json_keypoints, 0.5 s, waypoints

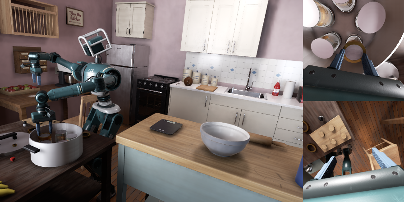R 398 -299 287, -1 0 -100, 0 -100 0, 100. L 566 322 122, 0 0 -100, 99 -14 0, 48. Base. Camera 923 1426 633, -72 -64 -27, -68 73 8
{"right": {"points": [399.7, -298.8, 406.6, 398.2, -239.2, 286.5, 398.1, -358.9, 286.7]}, "left": {"points": [565.9, 322.0, 242.2, 599.5, 317.1, 122.1, 532.2, 326.7, 122.2]}, "base": [0.0, 0.0, 0.000]}

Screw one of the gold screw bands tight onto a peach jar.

{"right": {"points": [399.7, -298.8, 406.4, 398.2, -239.2, 286.3, 398.1, -358.9, 286.6]}, "left": {"points": [565.9, 321.6, 223.5, 599.0, 314.4, 103.5, 532.5, 328.9, 103.5]}, "base": [0.1, -0.1, 0.000]}
